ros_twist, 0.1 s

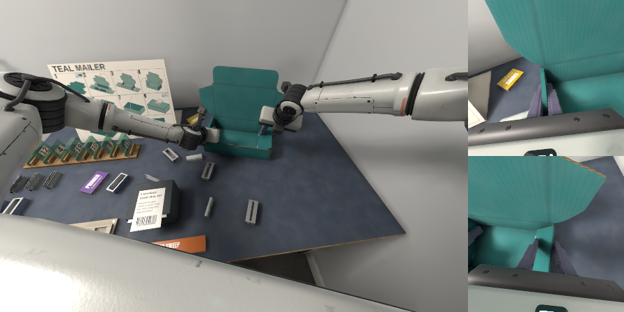R 635 -26 58, 45 15 -88, 3 -99 -15, 39. L 650 223 20, 81 3 -58, 2 -100 -2, 9. Base. Head 12 52. Camera 141 15 511, 60 13 -79, 21 -98 0

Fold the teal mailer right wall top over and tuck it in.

right_twist: {linear: {x: 0.016, y: 0.000, z: -0.017}, angular: {x: -0.22, y: -0.31, z: -0.02}}
right_gripper: {position: 0.039}
left_twist: {linear: {x: 0.000, y: 0.000, z: 0.000}, angular: {x: 0.00, y: 0.00, z: 0.00}}
left_gripper: {position: 0.000}
cmd_vel: {linear: {x: 0.000, y: 0.000}, angular: {z: 0.00}}
head: {pan: 0.00, tilt: 0.00}
